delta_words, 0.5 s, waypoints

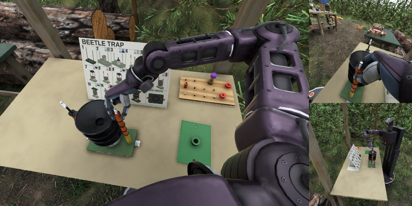R -110 373 199, -9 88 -47, -99 -2 15, 11, tips 13 25 105, 20 48 106, 6 50 105, -9 36 47, -18 35 43. Base. Camera 630, 0 84 55, 100 0 0

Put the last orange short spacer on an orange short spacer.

R right 0 open 33t499486500i500519500m500516500r500499504l500499503 B500500500
